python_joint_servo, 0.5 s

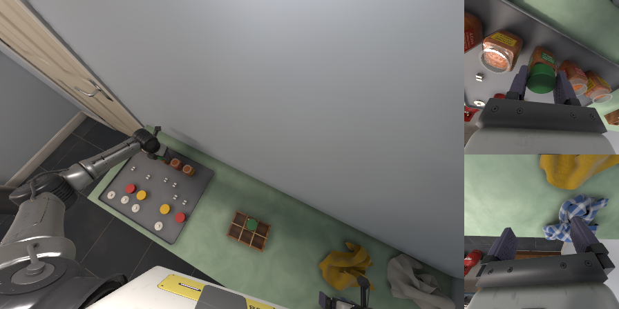R joints -6 91 -82 137 2 -45 88, 51 -398 170, 0 0 -100, 0 -100 0, 94. L joints 20 55 -49 84 57 -66 24, 420 441 86, 0 -1 -100, 3 -100 1, 46. Torso joints 580. Base. Head 15 69. Camera 214 15 883, 35 10 -93, 26 -97 0
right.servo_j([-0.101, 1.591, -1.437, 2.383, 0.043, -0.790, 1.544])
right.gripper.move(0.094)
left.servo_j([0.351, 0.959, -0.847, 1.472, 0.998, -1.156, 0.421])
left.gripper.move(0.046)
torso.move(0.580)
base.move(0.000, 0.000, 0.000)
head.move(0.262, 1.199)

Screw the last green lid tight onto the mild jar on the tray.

right.servo_j([-0.102, 1.600, -1.438, 2.387, 0.040, -0.787, 1.546])
left.servo_j([0.422, 0.971, -0.990, 1.441, 1.027, -1.087, -0.436])
left.gripper.move(0.036)
torso.move(0.578)
head.move(0.263, 1.199)
